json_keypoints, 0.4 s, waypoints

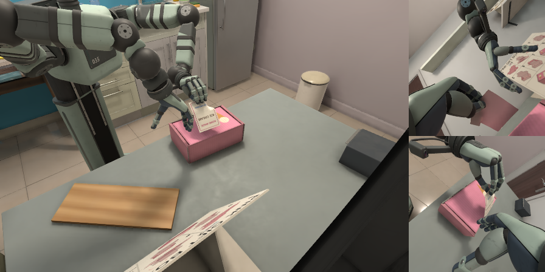R 523 -191 967, -18 -25 -95, 64 71 -30, 81, tips 12 -10 103, 18 89 104, 3 89 106, -11 90 102. L 556 -73 987, 69 -52 -50, -39 31 -87, 0, tips 13 -37 103, 17 -45 105, 4 -46 105, -11 -43 102. Base. Camera 837 -634 1379, -32 69 -65, 91 40 -3
{"right": {"points": [544.5, -161.0, 1080.8, 490.8, -226.3, 981.9, 555.0, -155.1, 951.2], "thumb": [12.4, -10.4, 103.2], "index": [18.0, 89.3, 104.1], "middle": [3.3, 89.4, 105.6], "ring": [-10.9, 90.0, 101.7]}, "left": {"points": [473.4, -10.2, 1046.6, 552.4, -69.8, 977.9, 560.2, -76.0, 995.3], "thumb": [12.7, -36.6, 103.2], "index": [17.3, -44.9, 105.0], "middle": [3.5, -45.8, 105.4], "ring": [-11.2, -43.4, 101.6]}, "base": [0.0, 0.0, 0.000]}

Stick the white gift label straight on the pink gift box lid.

{"right": {"points": [546.6, -157.8, 1080.4, 492.8, -223.3, 981.6, 557.0, -152.2, 950.8], "thumb": [12.4, -10.6, 103.7], "index": [17.9, 89.5, 104.5], "middle": [3.2, 89.5, 105.7], "ring": [-10.9, 89.3, 102.1]}, "left": {"points": [475.6, -7.1, 1045.6, 554.5, -66.8, 976.9, 562.4, -73.0, 994.3], "thumb": [13.0, -45.1, 99.6], "index": [17.3, -35.9, 101.0], "middle": [3.5, -42.8, 103.3], "ring": [-11.1, -42.7, 101.2]}, "base": [-3.2, -5.6, 0.012]}
